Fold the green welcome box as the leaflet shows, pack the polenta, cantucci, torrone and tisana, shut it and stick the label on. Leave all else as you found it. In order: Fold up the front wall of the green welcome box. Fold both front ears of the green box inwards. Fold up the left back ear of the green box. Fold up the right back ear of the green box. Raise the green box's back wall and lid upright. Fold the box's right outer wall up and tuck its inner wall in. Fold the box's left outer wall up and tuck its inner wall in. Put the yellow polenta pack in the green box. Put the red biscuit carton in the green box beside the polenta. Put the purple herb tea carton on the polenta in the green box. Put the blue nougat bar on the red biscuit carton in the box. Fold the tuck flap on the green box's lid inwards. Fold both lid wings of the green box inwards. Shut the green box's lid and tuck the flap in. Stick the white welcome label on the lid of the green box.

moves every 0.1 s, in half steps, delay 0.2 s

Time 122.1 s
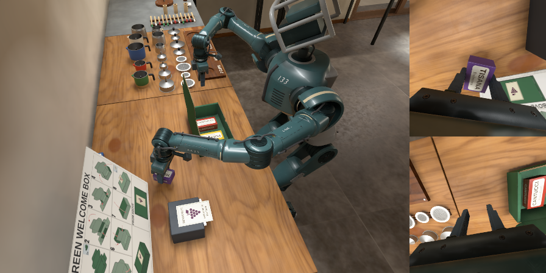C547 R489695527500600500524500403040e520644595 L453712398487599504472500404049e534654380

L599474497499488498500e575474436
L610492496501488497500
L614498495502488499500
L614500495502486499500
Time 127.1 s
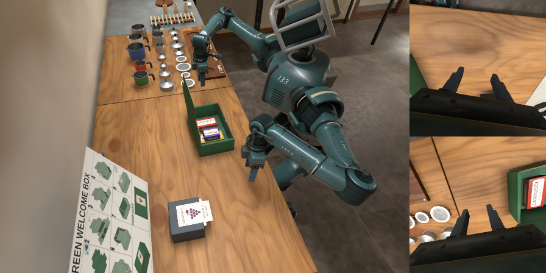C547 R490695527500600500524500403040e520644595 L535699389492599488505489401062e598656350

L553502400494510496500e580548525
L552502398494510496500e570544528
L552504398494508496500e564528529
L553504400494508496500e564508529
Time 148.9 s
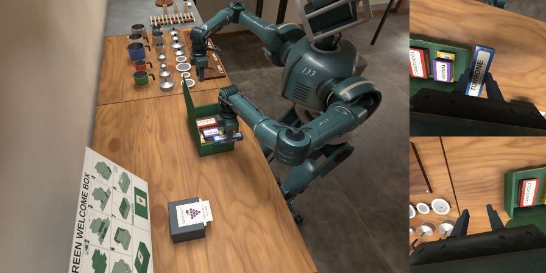C547 R488688526500600500532500405040e533634586 L515697436500600500521499402035e553635369

L449502595
L449502595501498502500e464502603
L449502595e472504606
L450506592e480508608
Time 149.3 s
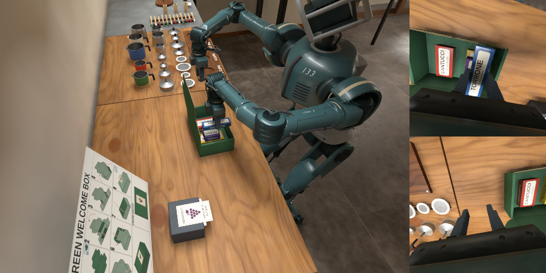C547 R488688526500600500531500405040e533634586 L504698457501600499523499403035e542637390

L456530578
L463554561
L479568533501498502500
L492568511
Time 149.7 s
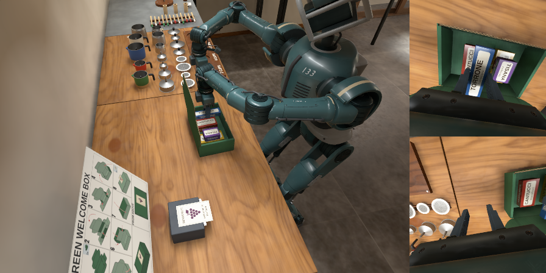C547 R488688526500600500531500405040e533634586 L494702475501600500524500403035e537640413

L498554496
L498534496
L498516496
L499506498
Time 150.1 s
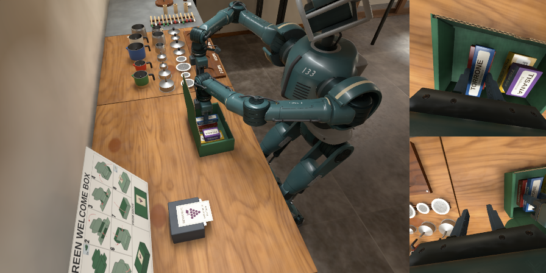C547 R488688526500600500532500405040e533634586 L492715478500600500524500403035e537648420

hold
hold
L500500500500500500512
hold
hold
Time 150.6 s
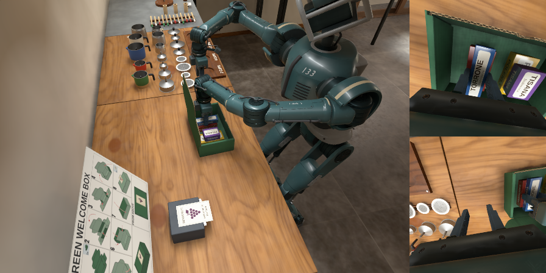C547 R488688526500600500532500405040e533634586 L492716478500600500524500403035e537649420

hold
R501494497 L500494500
R503468487499502503500 L500462500
R508436476498504505500 L500426496e496454488
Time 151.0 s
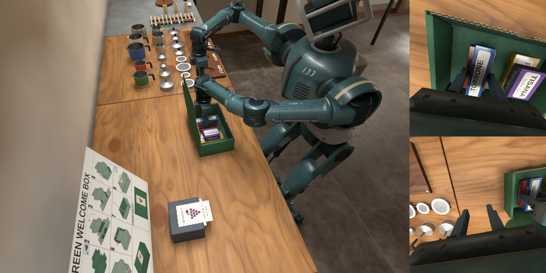C547 R488688526500600500531500405040e533634586 L492716478500600500524500403047e537649420

R511418468498504505500 L504410482
R510410466498504505500 L511414463503500501500
R508410462498506505500e485458479 L517440436507500501500
R509410460498506505500 L523466412509500500500
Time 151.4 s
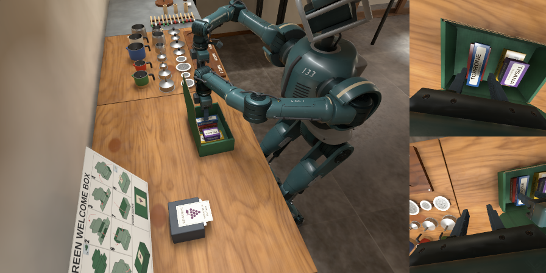C547 R489676522497600499530500405040e531631584 L493703477500600500524500403047e537641416

R503416452498506505500 L527478402510500502500
R496426442498504505500 L527482402510500502500e533492387
R484442428498502505500 L527482402510500502500
R474462417499502503500e462454429 L527482402509500500500
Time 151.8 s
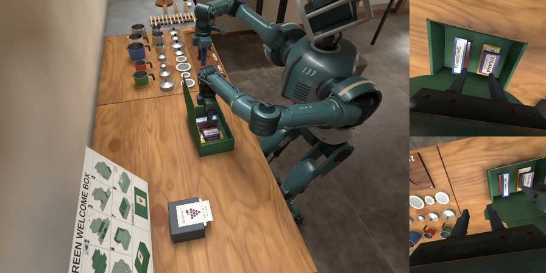C547 R491659514493600498526500403040e527622578 L496694462498600505524506403047e540637394

R465482412 L525480403509500500500
R462496410 L525482403510500502500
R460504411 L525482403510500502500
R461504412 L522480402510500502500
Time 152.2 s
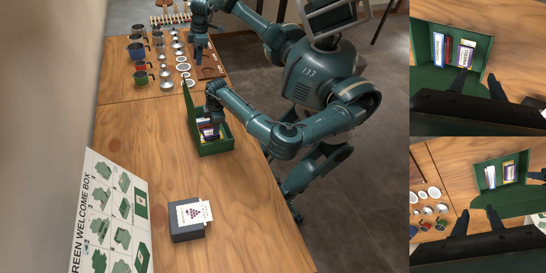C547 R486647496490600498524500403040e519612563 L503689438496599514524514404047e551636372

R466504423 L511482401510500502500e569502436
R471502438 L498484403510502502500e557498453
R483502466 L474490421509500500500
L456496444507500501500
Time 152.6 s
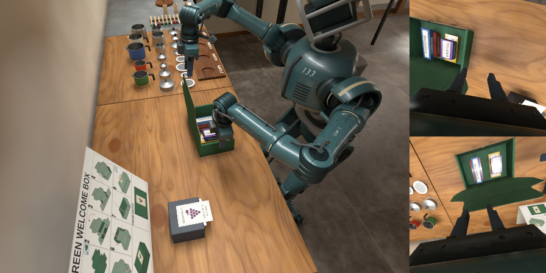C547 R478648477491600498524500403040e512610545 L508685417494597522524522405047e566637355

R498500501 L466500472
hold
L500500500
hold
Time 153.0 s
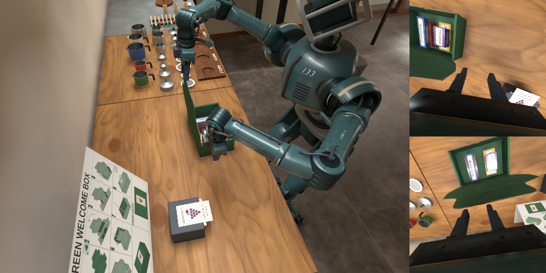C547 R475648473490599498524500403040e511610540 L501684404494596527523528407047e570638352

hold
hold
R497518499500500500460 L495500503500500500460
R499534498 L492500506500500500460
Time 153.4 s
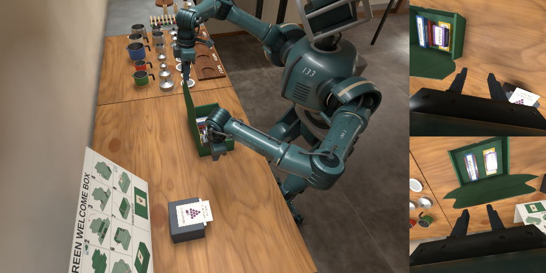C547 R475648473490599497524500403040e511610540 L501684404494596527523527407047e570638352

R507532501 L491500509500500500460
R518516504 L491500509500500500463
R526508507e506494517 L488500508
R529506508 L488502508
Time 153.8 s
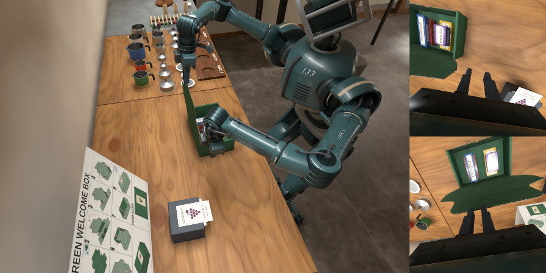C547 R476653473490599498524500403012e510612541 L500684405494596527523527407024e568638353

R531508509500500500500 L487502511
R534510510 L487500511
R538514510498500505500 L486500512
R544522512496500511500 L485500510
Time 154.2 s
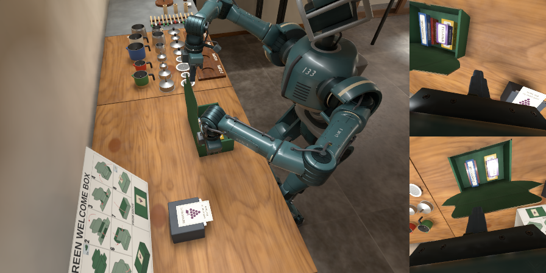C547 R483654474489599497524500403000e512611545 L497684407494596527523527407000e566638355

R546530511496498515500 L487500511
R541540511496498520500 L487500509
R533552508496500522500 L487502509
R526562507496500520500 L487502509
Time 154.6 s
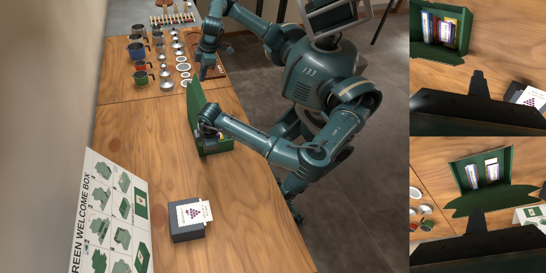C547 R491656476481598494524499403000e514611552 L495684409494596527523527407000e563638358

R515566504496500518500e502514517 L486502507500498500500
R507560501494500519500 L489500505
R499552498496498515500 L494498505
R487552496498498510500 L494500505
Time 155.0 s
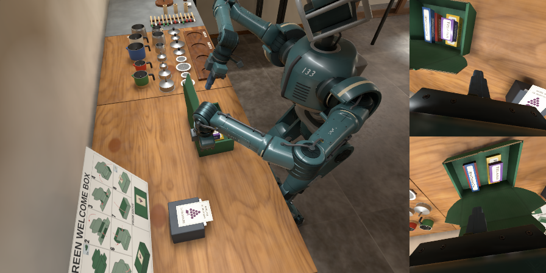C547 R497668478463592491524500403000e516613558 L492684411494596526524527407000e561638360

R475548495501500502500 L492502506
R475536495502500495500 L494502505
R503500510500500491500 L497500504
R535466530498498487500 L498500501
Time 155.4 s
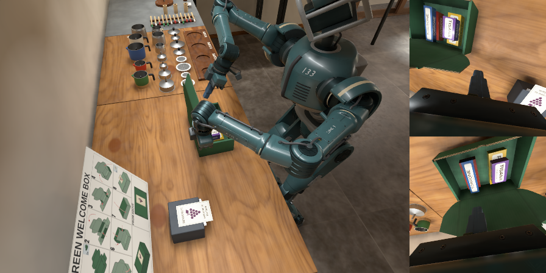C547 R494679477458590490524500403000e513618557 L490684412493596526524527407000e559638361

R538464562494496483500
R521484588491496478500
R499500601491496473500
R480508599491496473500e569546584
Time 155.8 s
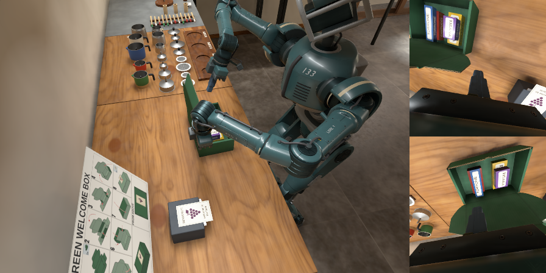C547 R499674486468594486526495404000e518619565 L490684412493596527524527407000e559638362

R464514594492498475500
R454516588493498477500
R443520578495498476500
R433520563494498479500
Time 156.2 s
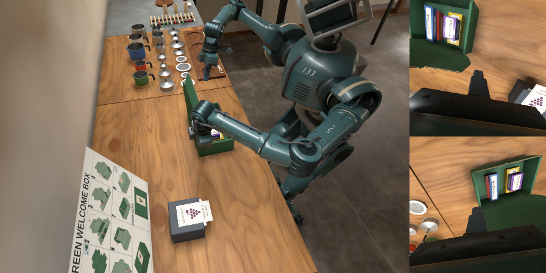C547 R494676507487597478526482405000e532630584 L490684413493596527524527407000e559638362

R420522529496498482500
R411520496498498487500
R415516478500500491500e436480438
R431512474499500494500
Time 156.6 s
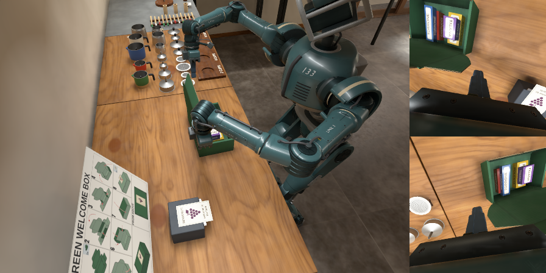C547 R478680517503596474524474407000e532633585 L490684413493596526524527407000e559638362

R462506483
R487504493
hold
hold
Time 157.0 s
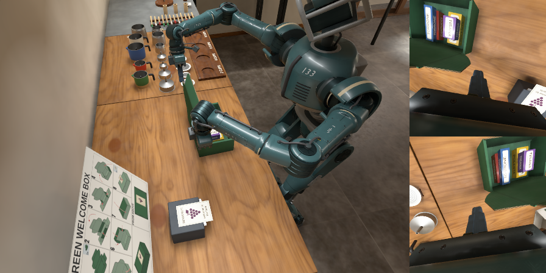C547 R466683513507596473523472407000e521630574 L490684413493596526524527407000e559638362

R504464496504500503500
R509428491507500505500
R512408487508502507500
R514406488508502507500
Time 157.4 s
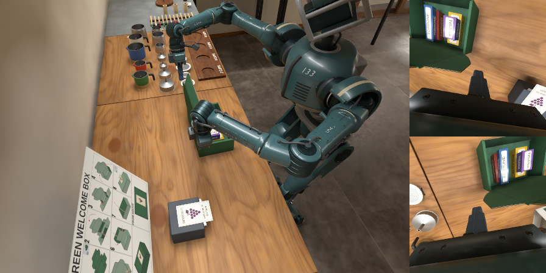C547 R467677513505597475524474406000e521630574 L490684413493596526524527407000e559638362

R515406486510500506500e504454485
R516410479511500508500
R519424457511502508500
R524446436511502508500
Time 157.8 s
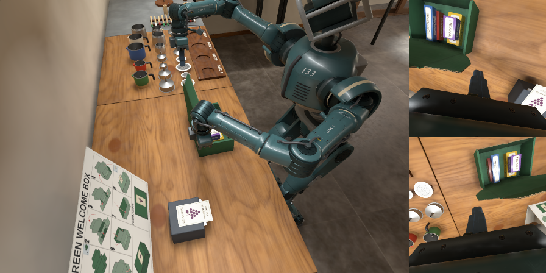C547 R469660510501598480524481405000e522621572 L490684413493596526524527407000e559638362

R526474418511500508500
R526496409510500506500
R525510407509502504500e478470433
R524512410509502504500e481470431
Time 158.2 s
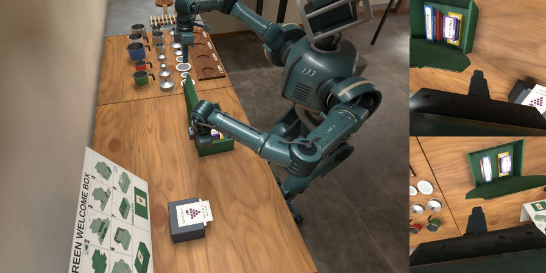C547 R475648495493599490524492403000e519613563 L490684413493596526524527407000e559638362

R523508421509500504500
R518508437506500504500
R511504463
R503502487
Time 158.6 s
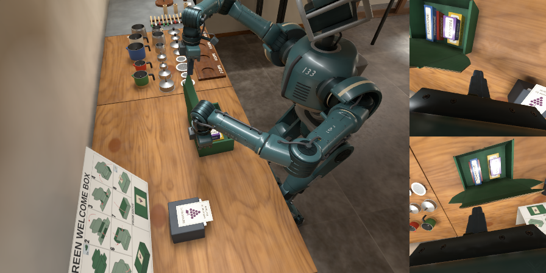C547 R480650477490599497524500403000e515607548 L490684413493596526524527407000e559638362

R500500500
hold
hold
hold
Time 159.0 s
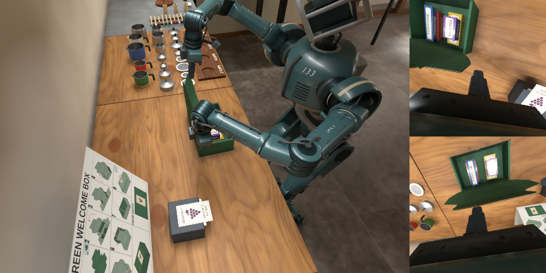C547 R481650474490599498523500403000e514606544 L490684413493596526524527407000e559638362

R501516502
R501532502
R504532503
R508520503
R518516504499500503500
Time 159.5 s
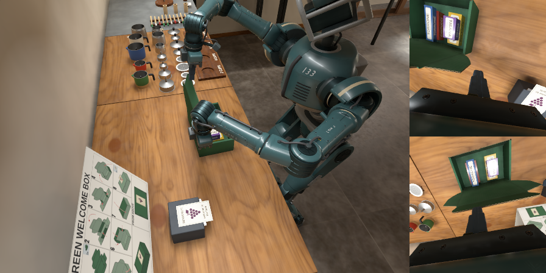C547 R481653474490599498524500403000e513608545 L490684413493596526524527407000e559638362

R521518505
R523516506499500503500
R525516505500500504500
R528520506498500510500e511496521 L500500500
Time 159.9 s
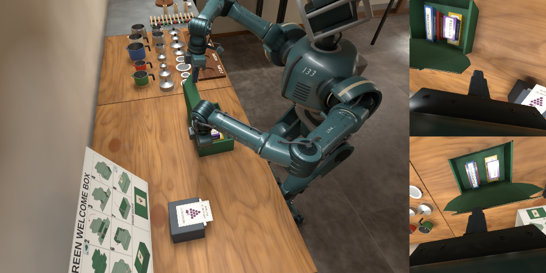C547 R485656475488599497523500403000e513609548 L490684413493596526524527407000e559638362

R530526507496500515500e513496527
R532530506496500520500
R530536507495500521500
R525540505493498521500
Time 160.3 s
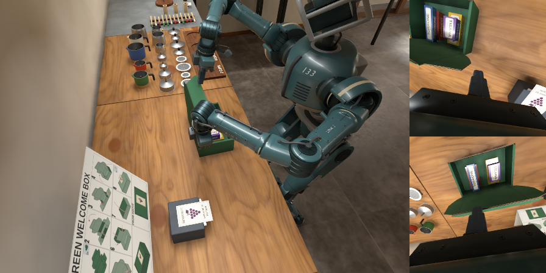C547 R491659477481598495523500403000e516608552 L490684413493596526524527407000e559638362

R521544505495498521500
R513548503496500520500
R502550499496500515500
R491550496497500508500
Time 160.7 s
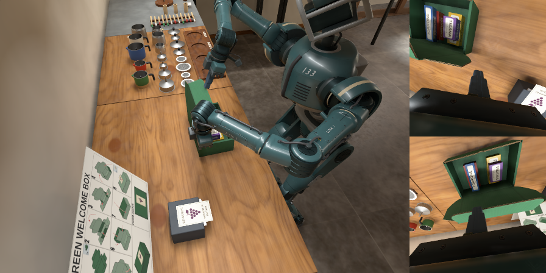C547 R497667478465593491524500403000e517610557 L490684413493596526524527407000e559638362

R481548494498500505500e488516490
R474544493500500500500e487514488
R474538493502500495500e487516488
R482524496e492510493
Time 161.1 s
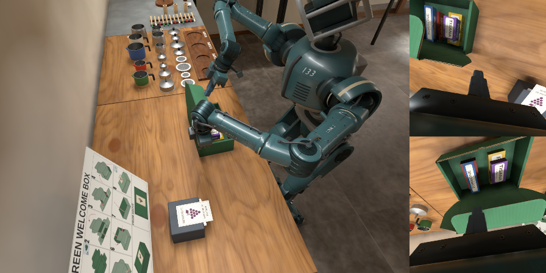C547 R495677478457590490523500403000e515613556 L490684413493596526524527407000e559638362

hold
hold
hold
R522480513500498496500
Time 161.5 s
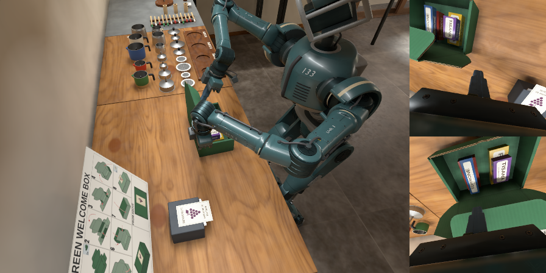C547 R491682477459591490523500403000e514615555 L490684413493596526524527407000e559638362

R543458532499498489500
R538464563496498482500
R521486590490496476500
R499500601489496474500
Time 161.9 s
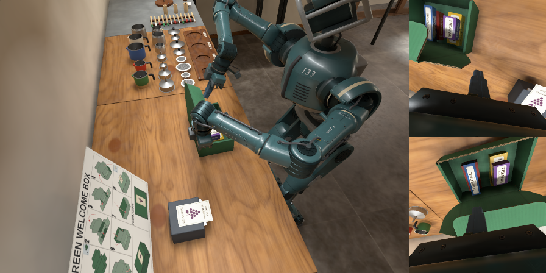C547 R496677480463592490524499403000e516614559 L490684412493596527524527407000e559639362

R482506598492496475500
R466514593492496475500
R454518588493498477500e541538542
R444520580495498476500e521518521
